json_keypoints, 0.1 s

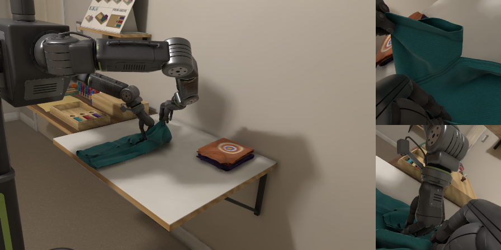R 528 -120 924, -9 20 -98, 21 96 18, 0, tips 13 38 105, 19 44 106, 3 41 106, -10 38 102, -24 40 92. L 509 -22 826, -6 9 -99, -49 87 11, 0, tips 12 -40 103, 19 -47 107, 4 -34 103, -10 -38 102, -24 -40 92. Base. Camera -318 -1037 1385, 69 63 -35, 69 -72 7
{"right": {"points": [538.3, -143.3, 1041.4, 525.7, -129.3, 922.4, 529.9, -110.1, 925.9], "thumb": [12.8, 37.8, 104.6], "index": [18.5, 44.4, 106.1], "middle": [3.4, 40.7, 105.7], "ring": [-10.5, 37.7, 101.9], "little": [-23.6, 40.0, 92.1]}, "left": {"points": [516.3, -32.4, 945.7, 504.3, -13.0, 827.5, 514.1, -30.4, 825.3], "thumb": [12.0, -39.8, 103.3], "index": [18.8, -46.7, 106.8], "middle": [3.8, -34.1, 102.9], "ring": [-10.2, -38.3, 102.3], "little": [-23.6, -40.2, 91.7]}, "base": [0.0, 0.0, 0.000]}

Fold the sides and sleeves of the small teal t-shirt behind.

{"right": {"points": [538.5, -150.6, 1039.6, 525.9, -136.6, 920.6, 530.0, -117.4, 924.1], "thumb": [19.0, 77.7, 76.8], "index": [15.0, 19.0, 92.1], "middle": [4.5, 27.7, 97.8], "little": [-23.5, 40.0, 92.1]}, "left": {"points": [519.6, -39.1, 945.0, 508.9, -19.9, 826.6, 518.3, -37.4, 824.6], "thumb": [19.0, -74.5, 78.4], "index": [15.4, -18.4, 92.4], "middle": [4.7, -27.1, 98.9], "ring": [-10.2, -39.0, 102.2], "little": [-23.5, -40.9, 91.6]}, "base": [0.2, 0.0, 0.000]}
